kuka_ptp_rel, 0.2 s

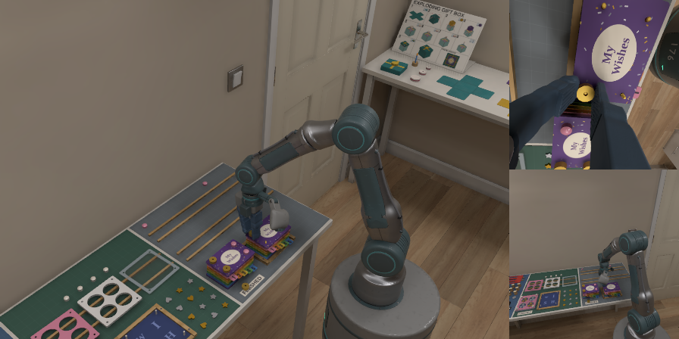R joints 6 16 119 3 52 -72, 444 -30 879, -11 5 -99, -89 43 13, 22. Torso joints 58. Base. Camera 90 1227 2148, 22 -76 -61, -95 -31 4

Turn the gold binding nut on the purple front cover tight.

PTP_REL {A1 1.08, A2 -0.69, A3 1.06, A4 3.59, A5 -2.13, A6 21.45}
GRIP(21.0)
